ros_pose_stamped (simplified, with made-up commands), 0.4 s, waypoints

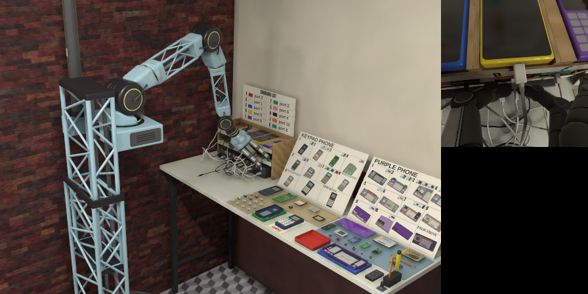R 840 111 97, 60 -11 -79, -12 -99 4, 9, tips 0 -17 158, 30 124 157, 0 15 160, -30 125 157. Camera -784 -1840 1063, 55 76 -34, 81 -58 1
pose: {position: {x: 0.8404, y: 0.1105, z: 0.0975}, orientation: {x: 0.946, y: -0.048, z: 0.319, w: 0.040}}
gripper: {position: 0.0090}
thumb: {thumb_x: 0.0000, thumb_y: -0.0170, thumb_z: 0.1578}
index: {index_x: 0.0303, index_y: 0.1244, index_z: 0.1570}
middle: {middle_x: 0.0000, middle_y: 0.0153, middle_z: 0.1604}
ring: {ring_x: -0.0303, ring_y: 0.1248, ring_z: 0.1569}

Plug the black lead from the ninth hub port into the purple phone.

pose: {position: {x: 0.8391, y: 0.1104, z: 0.0973}, orientation: {x: 0.946, y: -0.049, z: 0.319, w: 0.041}}
gripper: {position: 0.0000}
thumb: {thumb_x: 0.0000, thumb_y: -0.0062, thumb_z: 0.1517}
index: {index_x: 0.0303, index_y: 0.1165, index_z: 0.1633}
middle: {middle_x: 0.0000, middle_y: -0.0030, middle_z: 0.1501}
ring: {ring_x: -0.0303, ring_y: 0.1172, ring_z: 0.1634}
